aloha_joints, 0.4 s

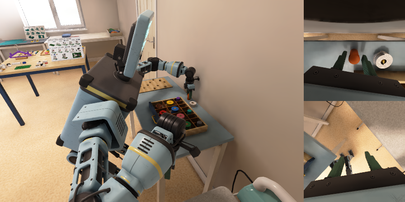R joints -45 102 98 133 106 -103 67, 359 -337 181, 0 0 -100, -18 -98 0, 63. L joints 118 64 -92 86 86 -81 33, 557 450 32, 6 1 -100, 17 -99 0, 46. Torso joints 325. Base. Camera 329 -705 720, -6 84 -54, 100 6 -2
[2.051, 1.114, -1.597, 1.507, 1.502, -1.411, 0.573, 0.42, -0.791, 1.781, 1.711, 2.324, 1.843, -1.793, 1.175, 0.57, 0.325, 0.000, 0.000, 0.000]

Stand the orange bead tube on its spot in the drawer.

[2.051, 1.114, -1.597, 1.507, 1.502, -1.411, 0.573, 0.23, -0.791, 1.781, 1.711, 2.324, 1.843, -1.793, 1.175, 0.57, 0.325, 0.000, 0.000, 0.000]
